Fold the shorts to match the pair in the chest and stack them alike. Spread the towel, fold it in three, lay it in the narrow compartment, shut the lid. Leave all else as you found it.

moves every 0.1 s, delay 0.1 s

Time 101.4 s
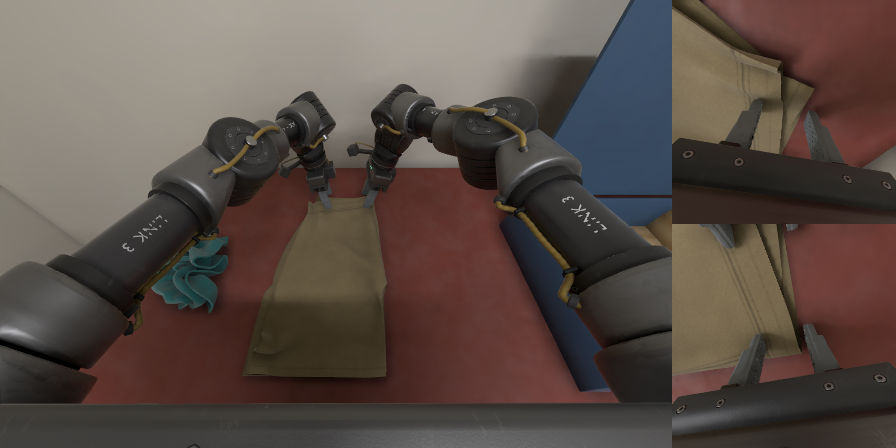C551 R523641385475597493499507600047e558555332 L496642385524597493500507600052e465560327 E500552

R500500500 L500500500
hold
hold
hold
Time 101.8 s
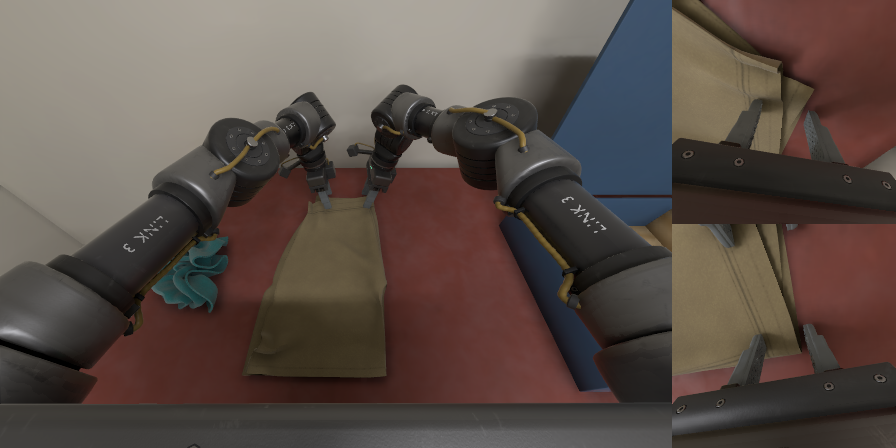C551 R523641386475597493499507600047e558555332 L496642386524597493500507600052e464560327 E500552

R500501500
R499502500 L501502499
R499503499 L501503499
R499504499 L501504499
R499504499 L501504500
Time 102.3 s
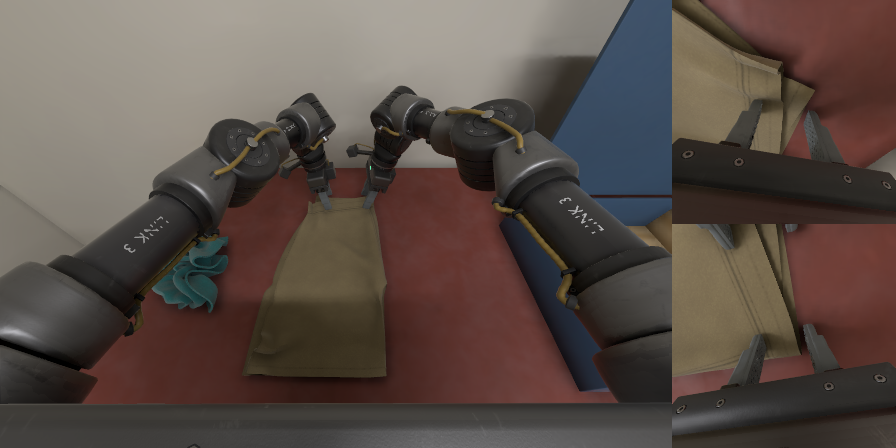C551 R523642385476597493499507600047e558556332 L496642385524597493500507600052e465561327 E500552

R499504500 L501504500
R499504500 L501505500
R499504500
R499504500
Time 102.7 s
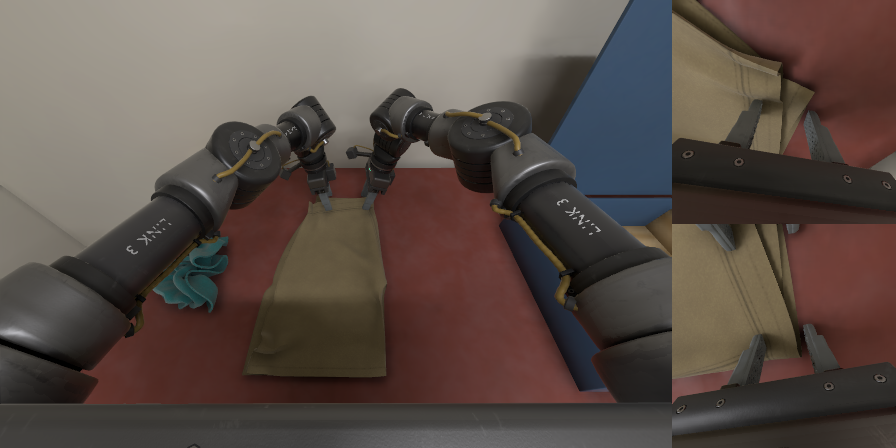C551 R523643386476597493499507600046e557557332 L496643386524597493500507600052e465562327 E500552

hold
R499504500499500500500
L501504500
hold
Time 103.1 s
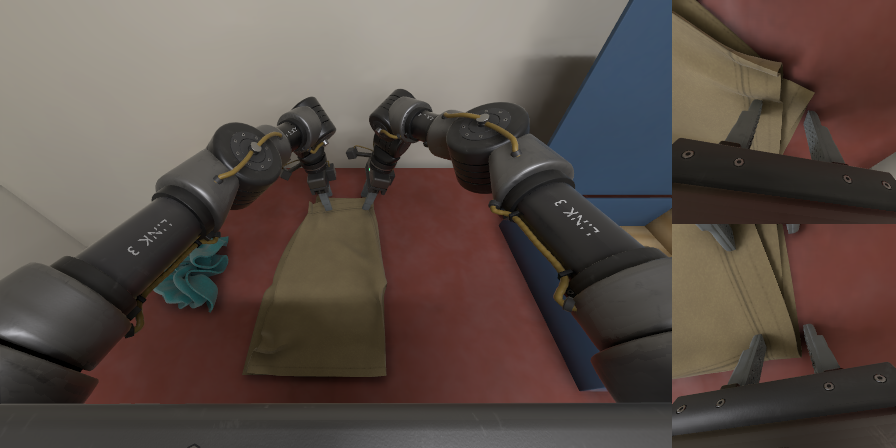C551 R523643386476597493499507600046e556557332 L496643386524597493500507600052e465562327 E500552

hold
R500503500501500500494 L501504500500500500489
hold
hold
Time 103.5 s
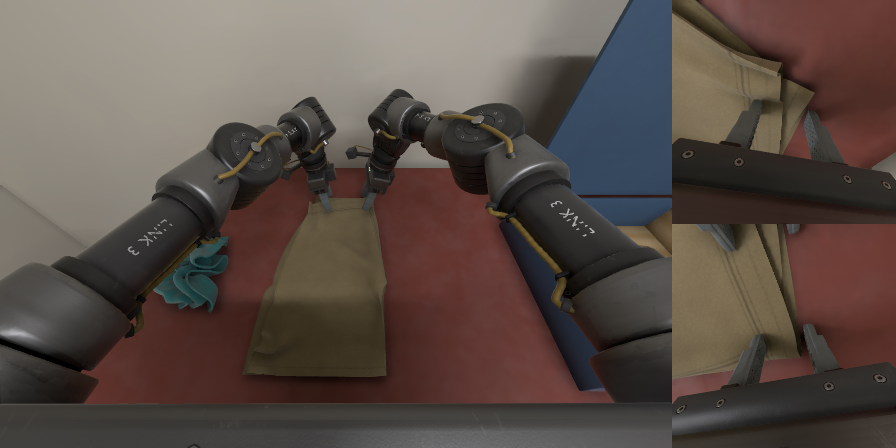C551 R523643385476597493499507600044e557557332 L496643386524597493500507600051e465562327 E500552

R499504502500500500497
R499504502500500500490 L501505501501500500497
hold
R500504502500500500509
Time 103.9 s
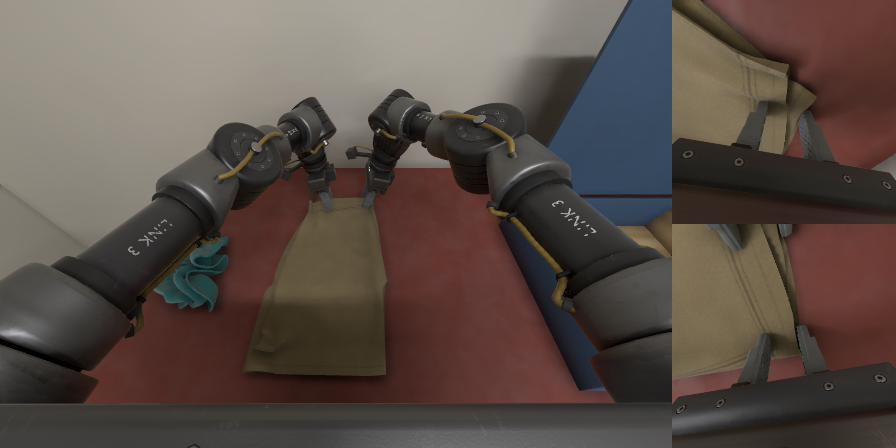C551 R523643386476597492499508600031e556557332 L496643386524597493500507600038e465561328 E500552

hold
hold
L500504502
R500504501501500500490 L501504502500500500490
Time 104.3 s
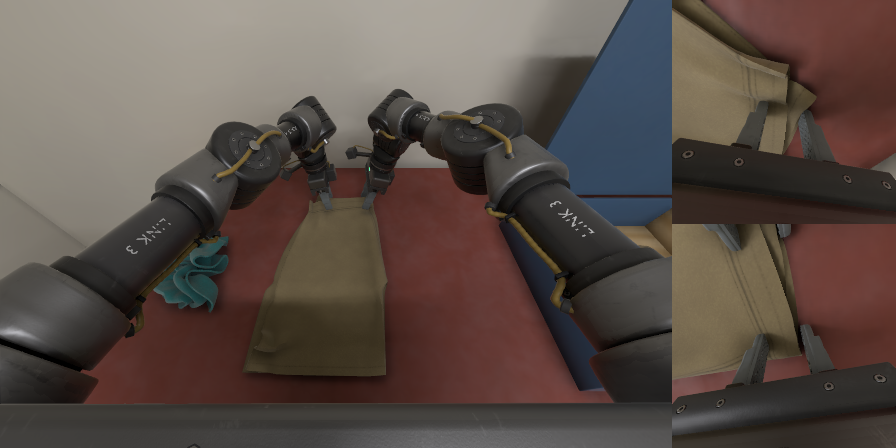C551 R523643386476597492499508600040e555557332 L496643385524597493500507600038e465561328 E500552

L501504502500500500490
L501505501500500500490
L500505502
R499505502500500500490 L500504502501500500490
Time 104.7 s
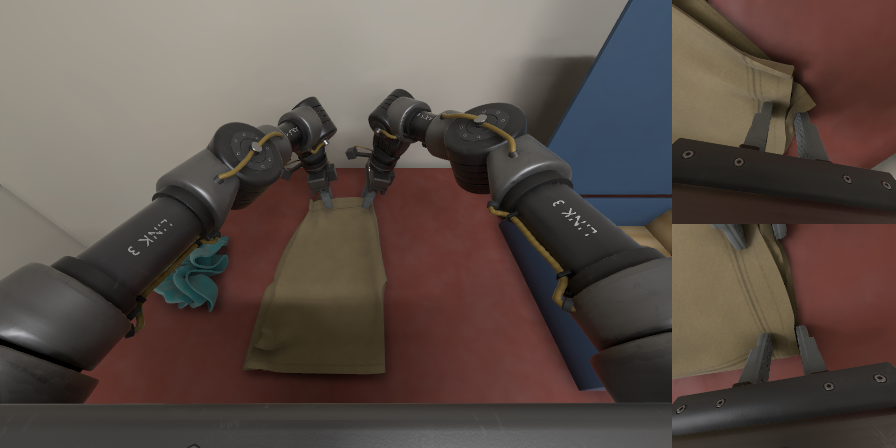C551 R523643386476597493499507600030e556557332 L496643386524597493500507600029e465562328 E500552

L500505502501500500490
R500505502500500500497
R500504502
R500505502500500500490 L500505502500500500490
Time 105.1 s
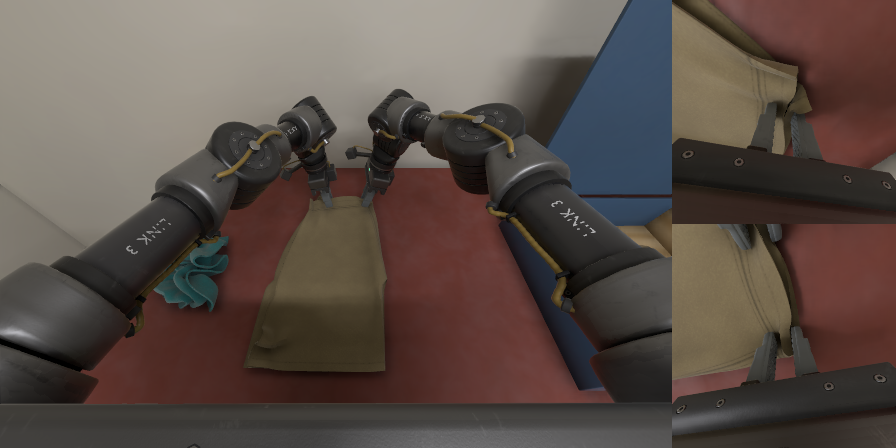C551 R523643386476597492499508600019e556557332 L496643386524597493500507600020e465561328 E500552

hold
hold
R501505502 L499505502
R501505502500500500494 L499506502500500500494
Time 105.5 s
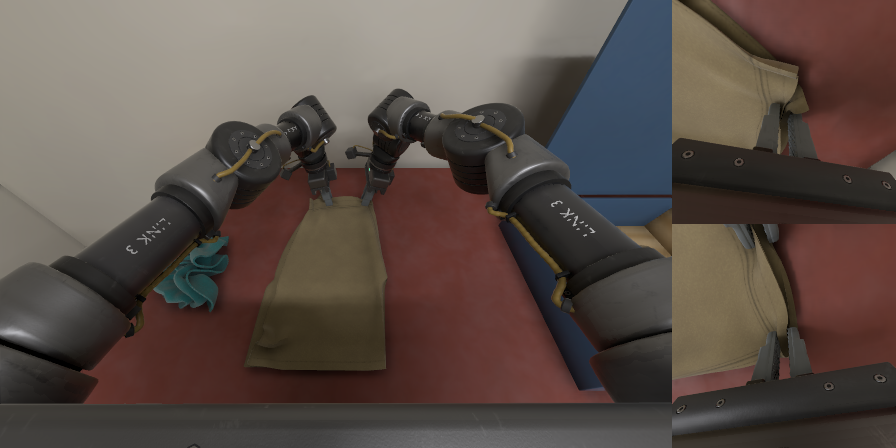C551 R522643386476597492499508600012e556557332 L497643386524597493500507600013e465561328 E500552

R501505502500500500494 L499506502500500500494
R501505502500501500495 L499507501500500500495
R501505502500501499495 L499507501500500500495
R501505502500500499495 L499507502500500501495
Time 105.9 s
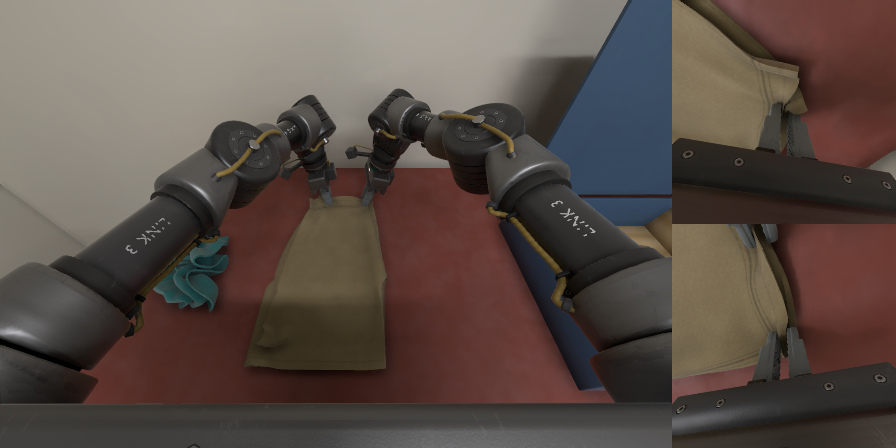C551 R522643386475597493500508600010e556557333 L496642386525597493500507600009e465561328 E500552

L499507502
hold
hold
hold
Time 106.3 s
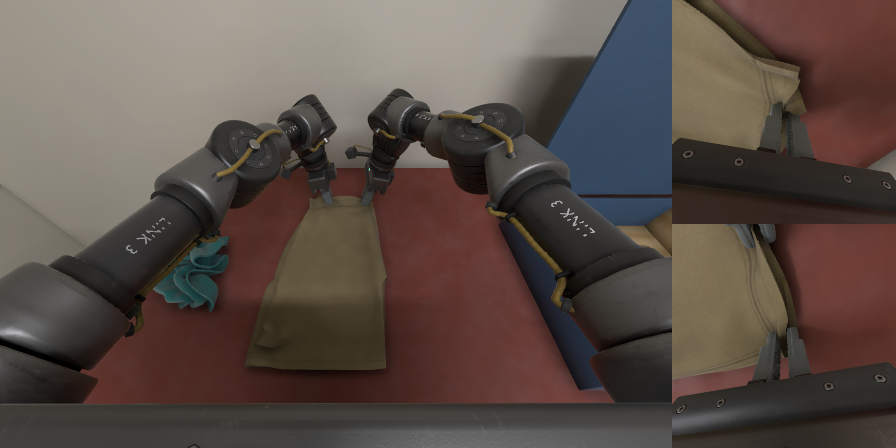C551 R522643386476597493499508600010e555557333 L497642386524597493500507600008e465561328 E500552

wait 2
R501499499501500500500 L499503499501499500500e486494505
R502492496503501500500 L498497495502499500500e468485510
R502482491504501500500 L499488490504499500500
R501475487505500500500 L499480486505500501500
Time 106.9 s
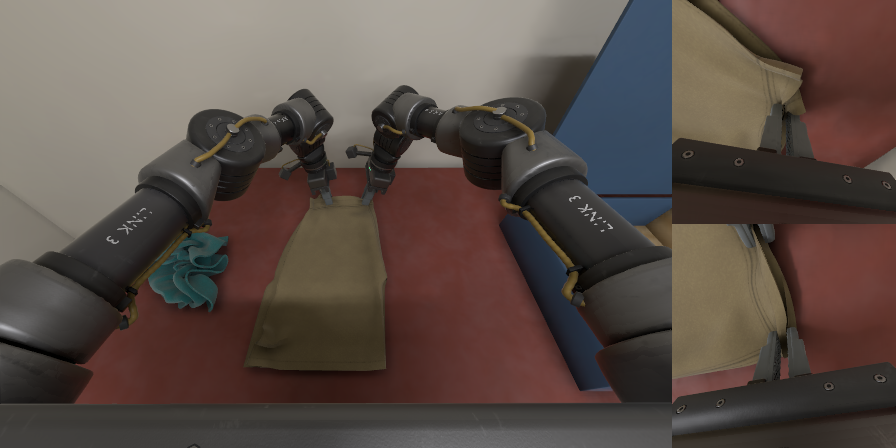C551 R523640383476597496500505600010e565554332 L496640383524597496499505600007e455556330 E500552

R501470483506499500500 L500471482506500500500
R500470480506500500500 L500469480506500500500
R501473479505500500500 L501471478505500500500
R501475479505500500500 L501474478505500500500
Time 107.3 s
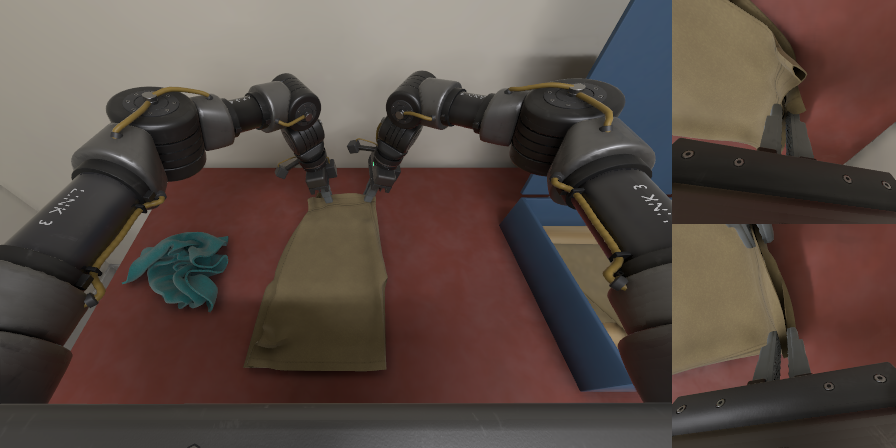C551 R523629377476597503500497600010e580547332 L497630377524597503499497600007e437550333 E500552

R501477479504500500500 L501476478504500500500
R501476478504500500500 L500477477504500500500
R501476476504500500500 L501476477504501500500e482483498
R501476476504500500500e519484494 L501476476504501500500e484477497
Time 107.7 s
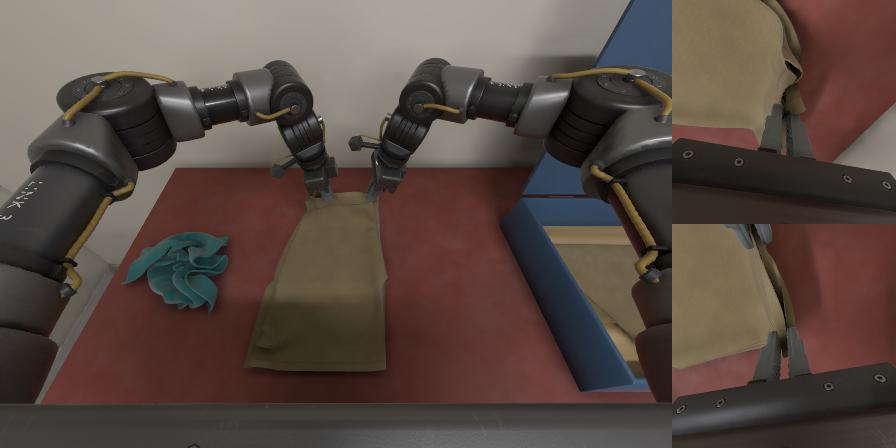C551 R523620368476597509500491600010e590542329 L497621368524597509499491600007e428545332 E500552

R501477476504500500500 L501477475504500500500e487477497
R501478476504500500500 L501478474504500500500e488481497
R501479475504500500500 L501479474504500500500e491483497
R501479475504499500500e511481493 L501479475504500500500e493476496
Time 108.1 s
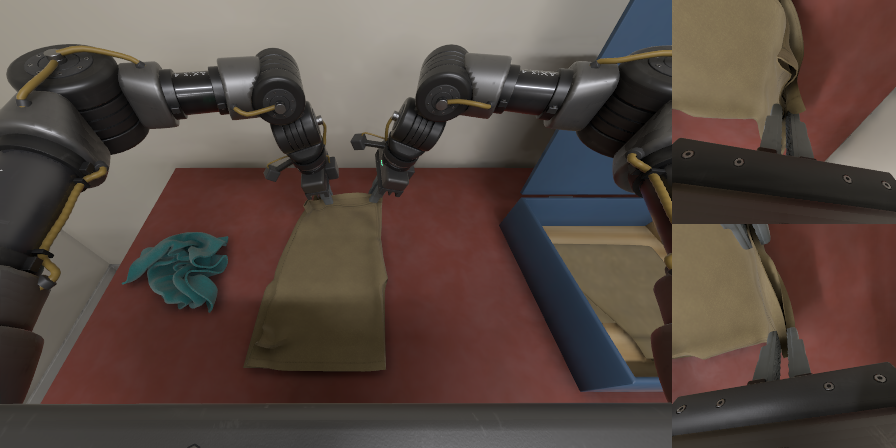C551 R524612359476596514500485599010e596537327 L497613359524596514499485599007e424537331 E500552

R501479475504499500500e510475492 L501479474504500500500e495474495
R501480474504500500500e508476492 L501480473504500500500e496477495
R501481473504500500500e507481493 L501481473505500500500e498482496
R501481474505500500500 L501481473505500500500e500482496
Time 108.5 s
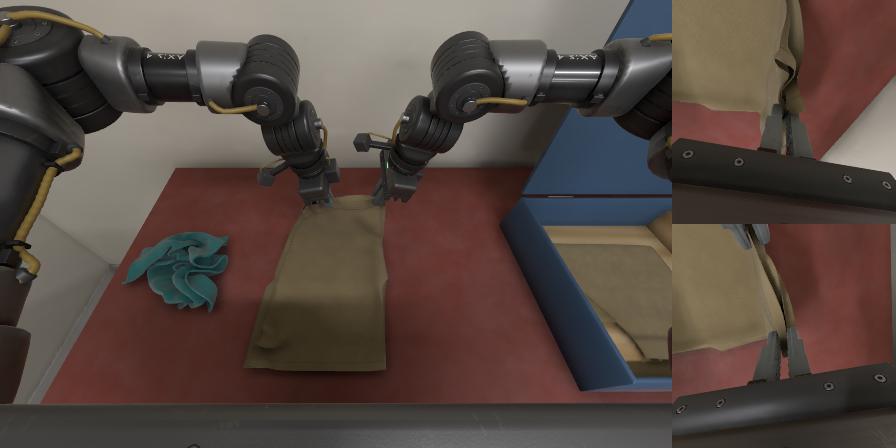C551 R524604350476595520500480598010e599528324 L498605349524595520498480598007e422528329 E500552

R501482474505500500500 L502482473505501500500e504472493
R501483473505500500500 L502482472505501500500e505469492
R501482472505500500500e499472491 L501483471505500500500e507471492
R501483472505500500500e497468490 L501483471505500500500
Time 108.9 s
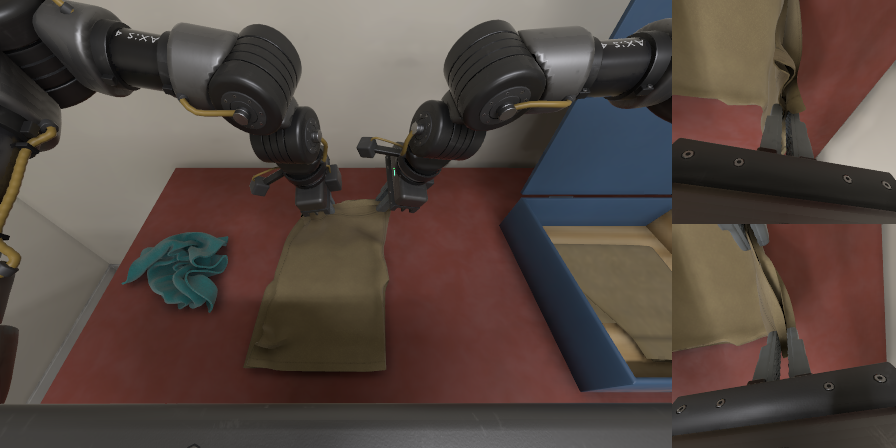C551 R524598340476593526500473596010e600522322 L498598339524593526499473596007e423519326 E500552

R501483471505500500500 L501484471505500500500e512474491
R501485471504500500500 L501485472505500500500e515467487
R501487476504500500500 L501487476504500500500e516468486
R501491482503500500500 L501491481503500501500
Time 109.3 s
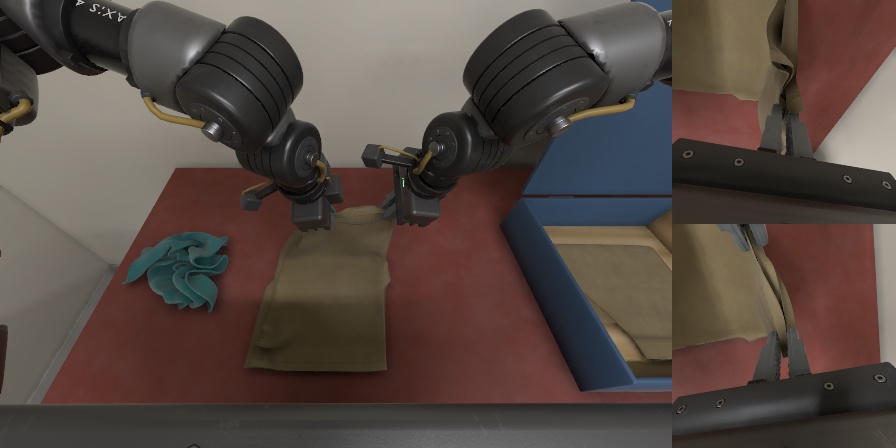C551 R525592330476592532500467594010e599511318 L499593328524592532499467594007e428507322 E500552

R500495490 L501495489
hold
hold
hold
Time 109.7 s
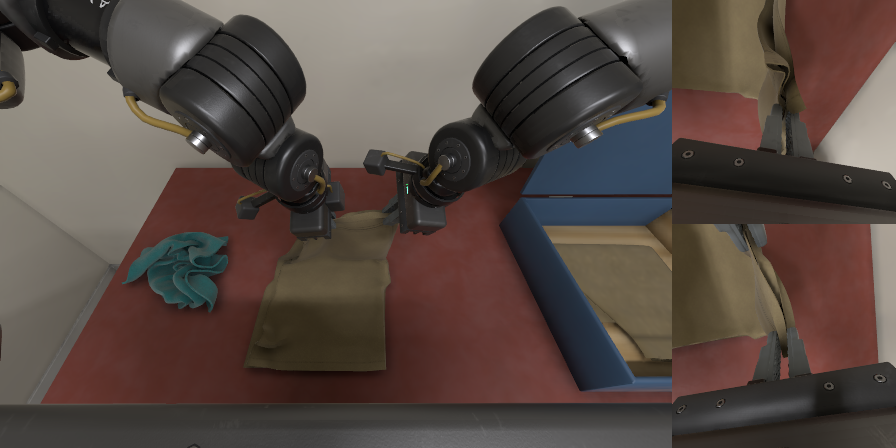C551 R525591327476591533500466594010e598509318 L499592325523591533499466594007e430505321 E500552

hold
hold
hold
hold
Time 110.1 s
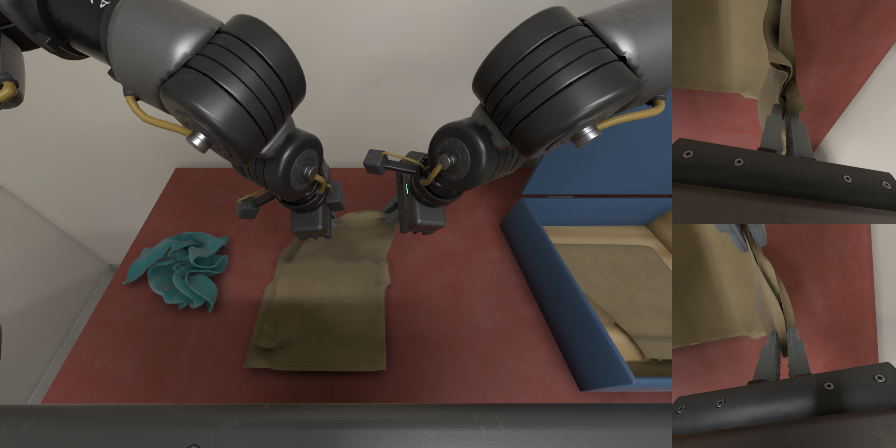C551 R525591327475591533500466594010e598509318 L499592326523591533499466594007e430505321 E500552

L500500500501500500500
hold
hold
L500499500
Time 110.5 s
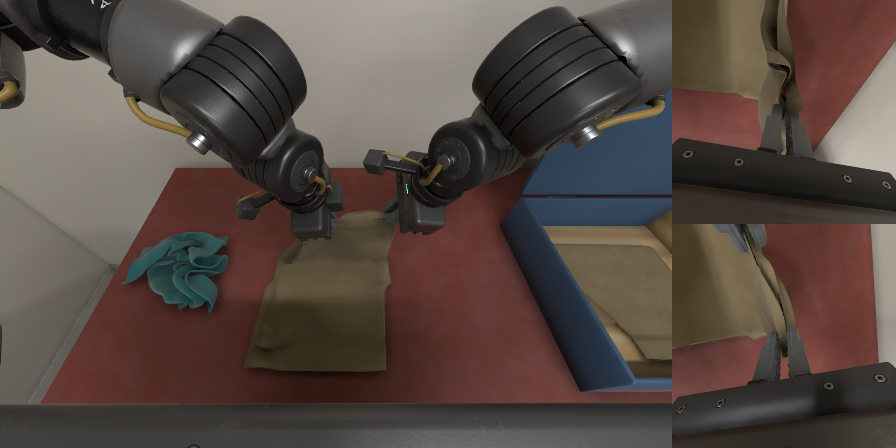C551 R525591327475591533500466594010e598509318 L499592326523591534499465594007e430505321 E500552

L500499501
R500499502 L500499502 B499500500
R500499503 L500500503 B497500500
R500500503 L500500503 B496500500
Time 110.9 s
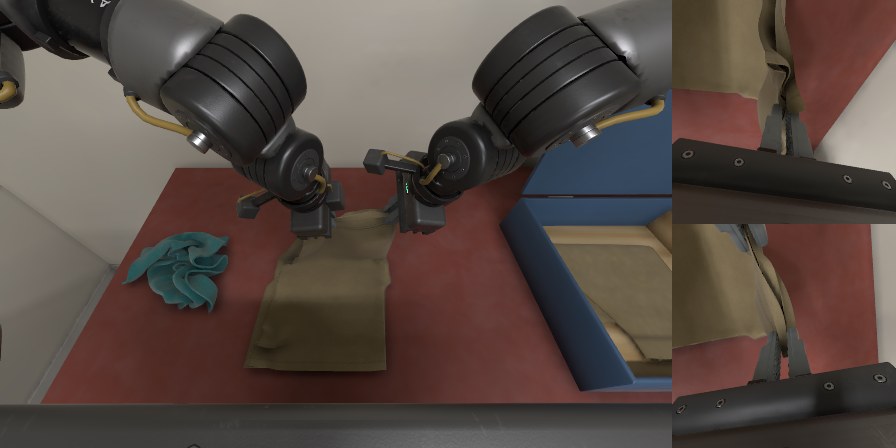C551 R525591328476591533500466594010e598510318 L499591326523591534499466594007e430505321 E500552

R500500503 L500500503 B496500500
R500500505 L500499505 B495500500
R500499507 L500500507 B494500500
R500500507 L500500508 B493500500
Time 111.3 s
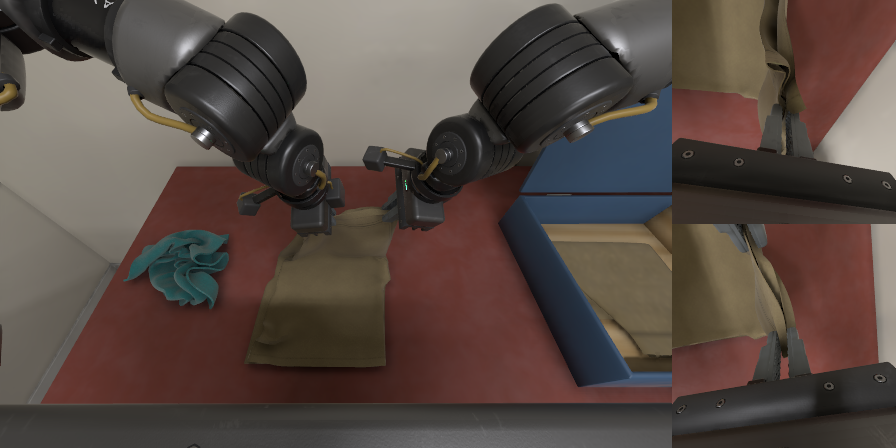C551 R525591330475591533500466594010e598511318 L499592328523591534499466594007e429506321 E500552

R500499507 L500499507 B493500500
R500500508 L500499508 B492500500
R500499510 L500500509 B491500500
R500500511 L500500511 B490500500
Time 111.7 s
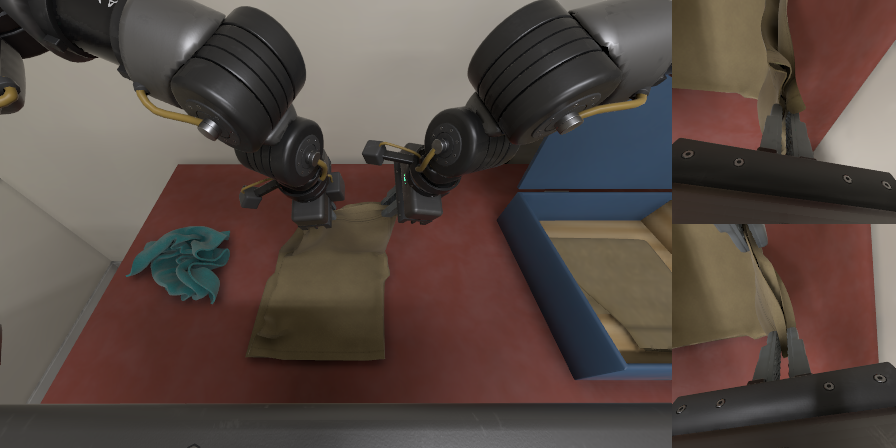C551 R525591333475591533500466594010e599512318 L499591331523591534499466594007e428507322 E500552

R500500511 L500500512 B490500500
R500500512 L499499512 B489500500
R500499513 L499500513 B488500500
R501499514501500499500 L500499514 B487500500
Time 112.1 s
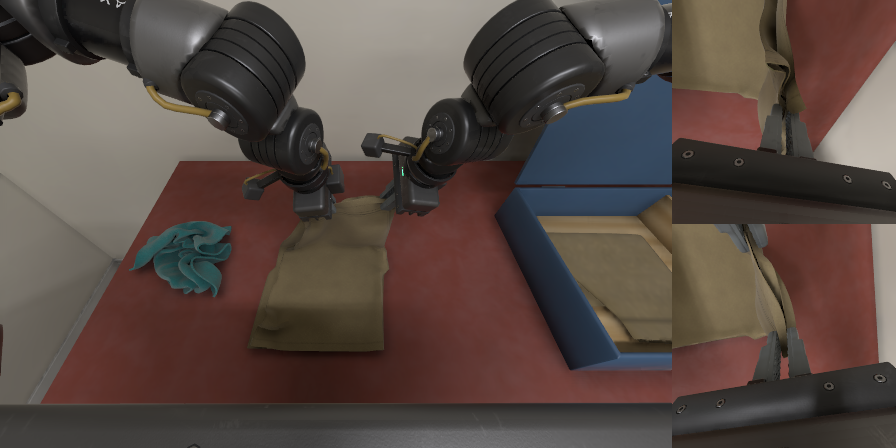C551 R525591337475591533500466594010e600514319 L499592336523591534499466594007e426508322 E500552

R501499514 L500499514 B487500500
R500500515 L500499515 B486500500
R500500516 L500500516 B485500500
R500500516 L500500516 B485500500
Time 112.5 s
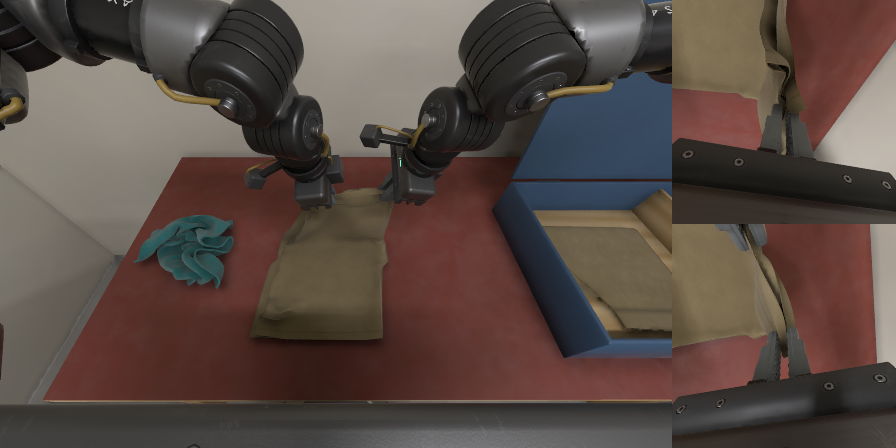C551 R525591343476591533500465594010e600515319 L499591342523591534499466594007e425510323 E500552

R501499516 L500500516 B485500500
R500499517 L500499517 B484500500
R500500518 L500500518 B483500500
R500500518e499501501 L500499518 B483500499
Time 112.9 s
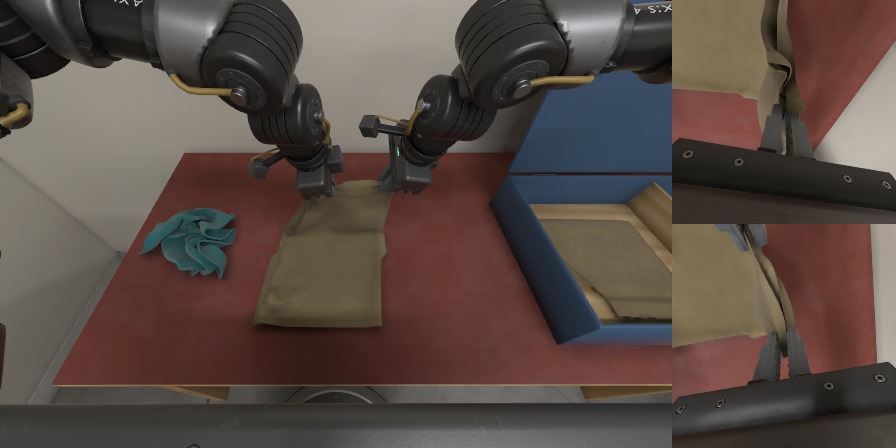C551 R525591350476591533500466594010e600517320 L499592348523591534499466594007e424512324 E500552

R500499518 L500499519 B483500499
R500499519 L500499520 B483500500
R500500520 L500500520 B482500500
R500500520 L499500520 B482500500
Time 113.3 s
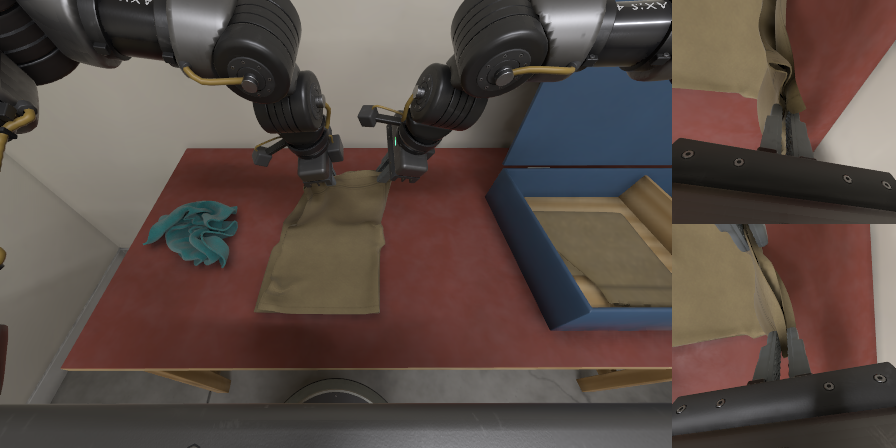C551 R525591357476591533500465594010e600518321 L499592355523591534499466594007e424514325 E500552

R500499520500500500500 L500500520e501502501 B482500500
R500499519 L500499520e502502501 B482500500
R500500521 L500499521e502501501 B481500500
R500500520 L500499520e502502501 B481500500
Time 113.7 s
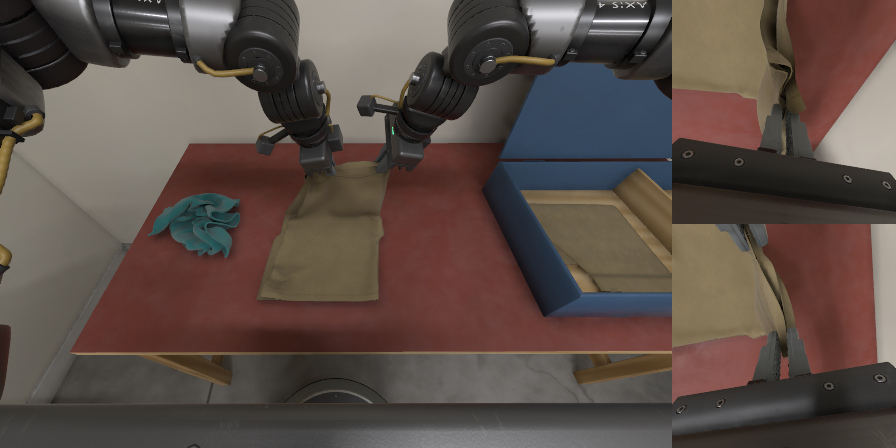C551 R525591365476591533500466594010e598519322 L499592363523591534499466594007e425515325 E500552

R500499520 L500499519e503502501 B481500500
R500500520 L500500520e504504502 B481500500
R500499521 L500500521e505504502 B481500500
R500499520 L500500520e505504502 B482500500
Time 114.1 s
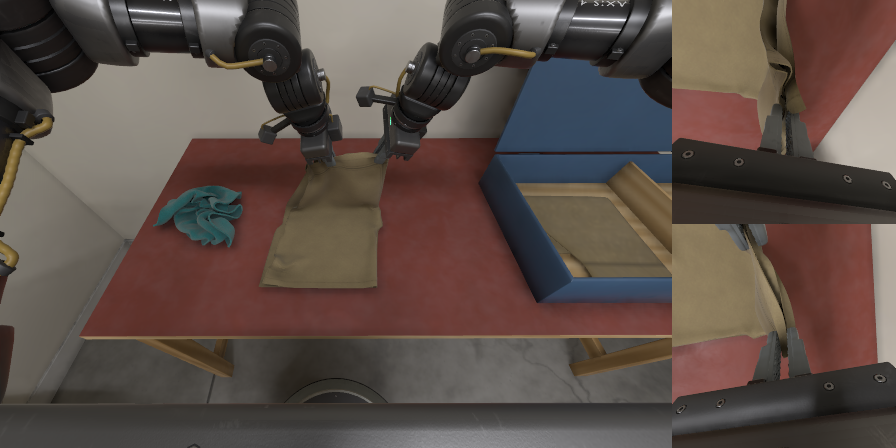C551 R525591372476591533500466594010e596520323 L499592371523591534499466594007e427516326 E500552

R501500520 L500500521e506502501 B482500500
R501500519 L500499520 B482500500
R500500520 L500499520 B482500500
R500499519 L500499519 B482500500
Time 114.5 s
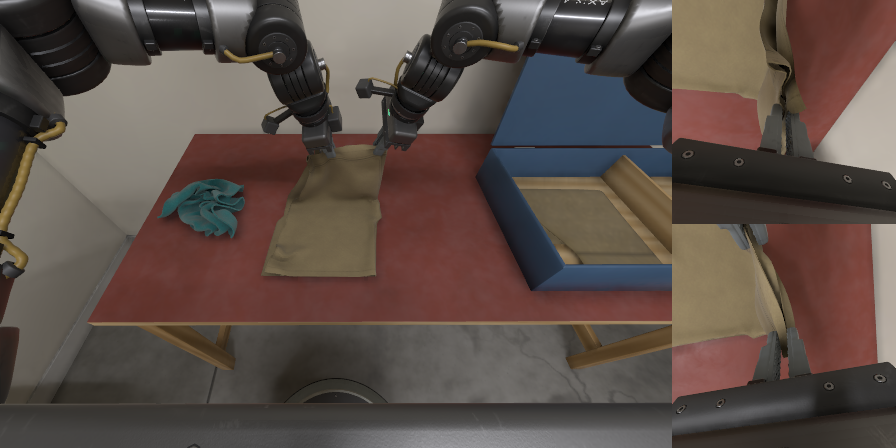C551 R525591380476591533499466594010e593521324 L499592378523591534499466594007e429517326 E500552

R500498519 L500499519 B483500500
R500499519 L500500519 B483500500
R500500518 L500500518 B483500500
R500501518 L500500518 B483500500
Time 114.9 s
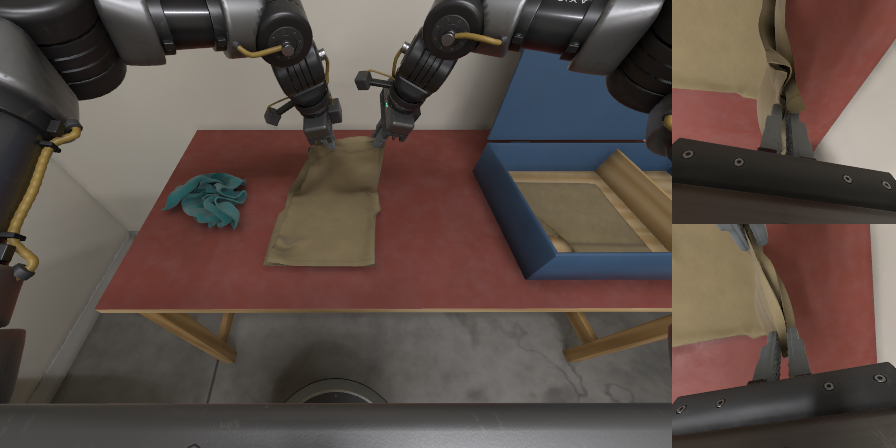C551 R525591387476591533499466594010e589522325 L499592385523591534499466594007e433518327 E500552

R501500517 L500499517 B484500500
R500499516 L500499516 B485500499
R500499516 L500500516 B486500499
R500499516 L500500516 B486500500
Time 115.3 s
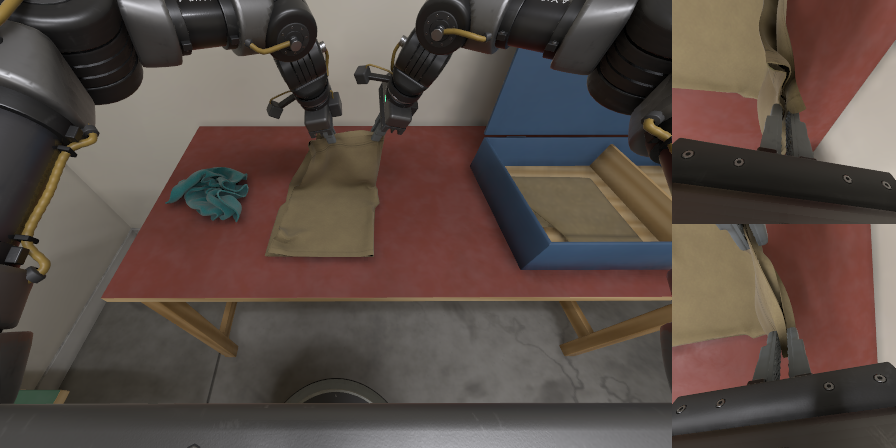C551 R525591393476591533500466594010e585522327 L499592392523591534499466594007e437520328 E500552

R500500515 L500499516 B486500500
R500499514 L500499514 B487500500
R500499513 L500499513 B488500500
R500499513 L500500513 B488500500
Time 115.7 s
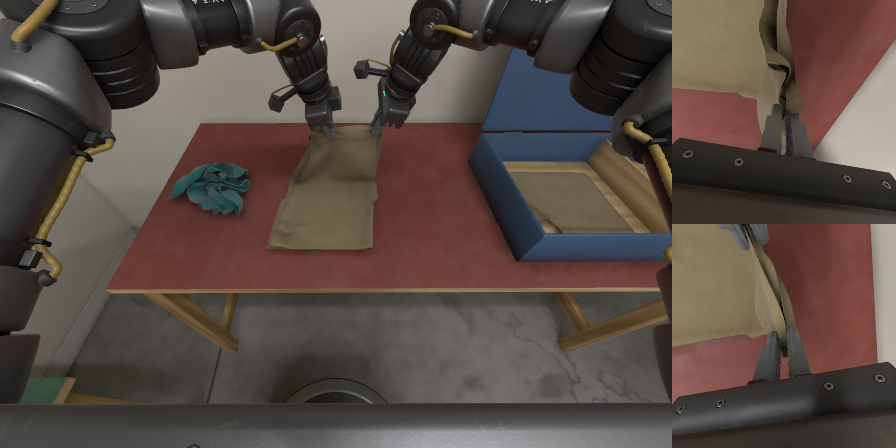C551 R525591399476591533499465594010e580523328 L499591397523591534499466594007e441521328 E500552

R500500513 L500500513 B489500500
R500500511 L500499512 B490500500
R500499510 L500499510 B491500500
R500500509 L499500510 B491500500
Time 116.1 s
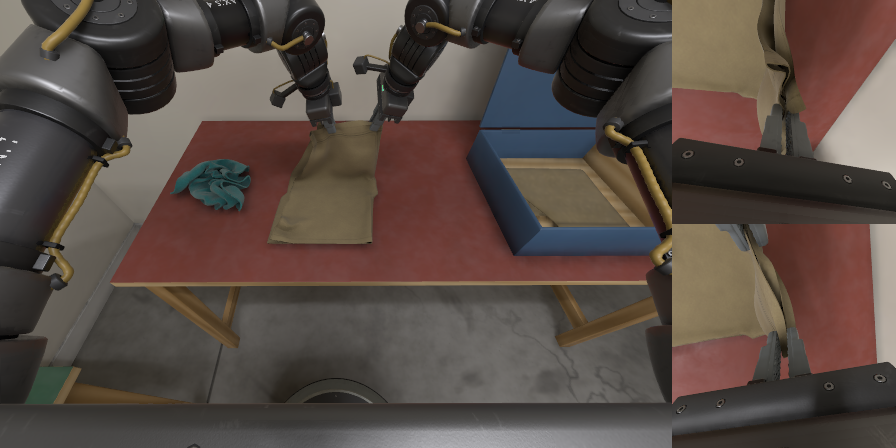C551 R525591403476591533499465594010e576524329 L499591402523591534499466594007e446523328 E500552

R500500508 L500500508 B492500500
R501500508 L500499507 B493500500
R500500507 L500499507 B493500500
R500499506 L500499507 B494500500
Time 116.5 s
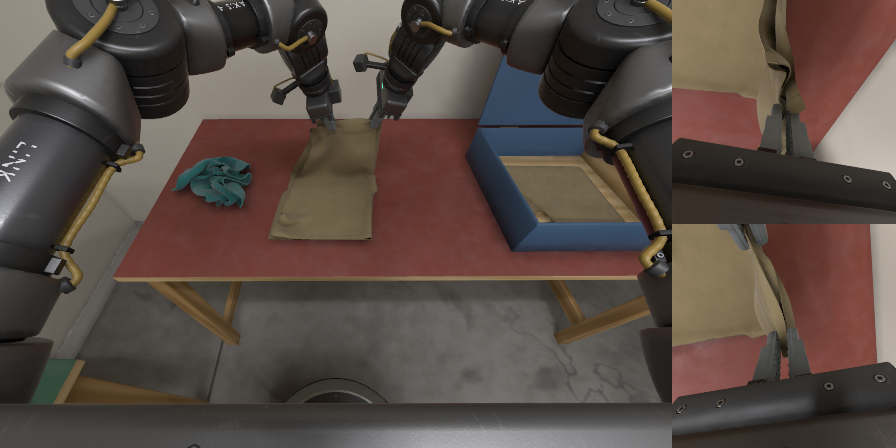C551 R525591406476591533500465594010e572525329 L499591405523591534499466594007e449524328 E500552

R500499504 L500500505 B495500500
R500499503 L500499504 B497500500
R500500503 L500500503 B497500500
R500500503
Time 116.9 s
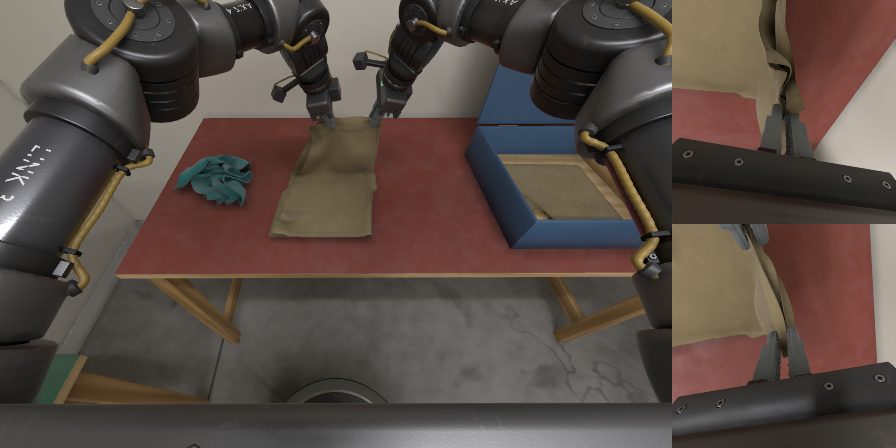C551 R525591408476591534500465594010e570525329 L499591406523591534499466594007e452525328 E500552

L500500501
hold
hold
hold
hold
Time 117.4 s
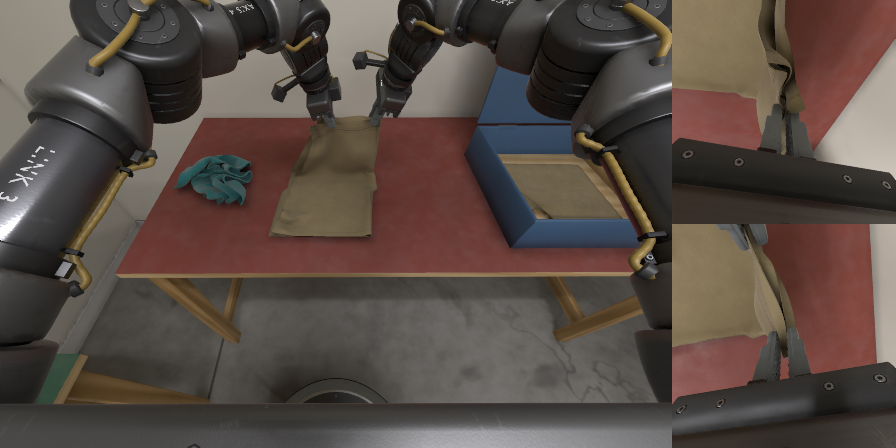C551 R525591408476591534500465594010e570525329 L499592407523591534499465594007e452525328 E500552

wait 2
R500502494501500500500 L500502494502500500500
R500505487503500500500 L500504487503500500500
R501508479504500500500 L500507479504500500500
R501510474505500500500 L500508474505500500500
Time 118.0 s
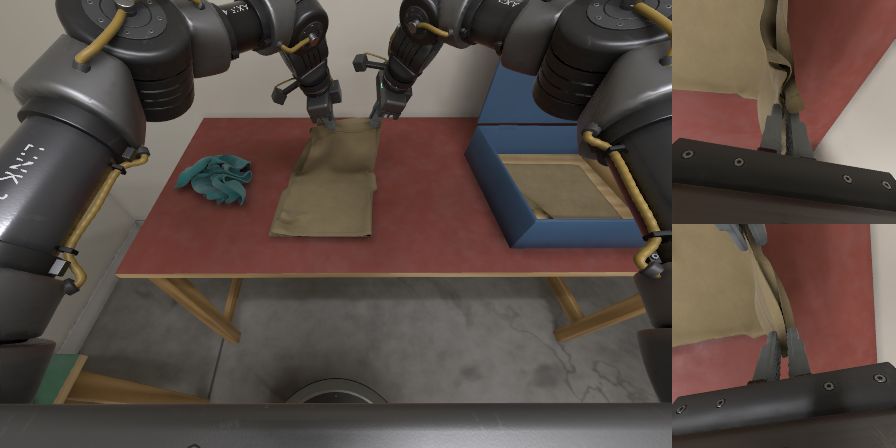C551 R525592405476590536500463593010e577526329 L499593404523590536499463593007e444524328 E500552

R501511473506499500500 L501510472506500500500
R500513473506499500500 L501511472506500500500
R500513473506499500500 L501512473506500499500
R500514473505500501500 L500513474506501499500
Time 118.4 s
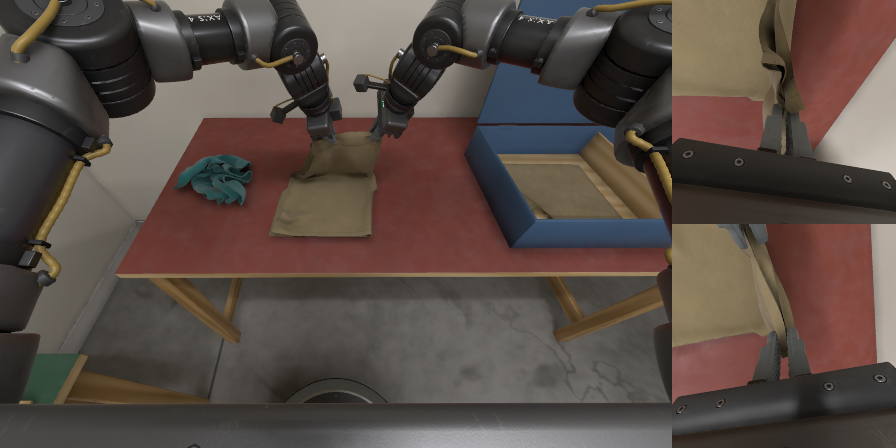C551 R525596396476587542499456590010e589528327 L499597394523588542499457590007e433525329 E500552

R501515474506500501500 L501514474506501500500
R501515475506500500500 L501514475506500500500
R501517476506499500500 L501516475506500500500e492503500
R501517476506500500500e513508497 L501517476506500500500e495506501
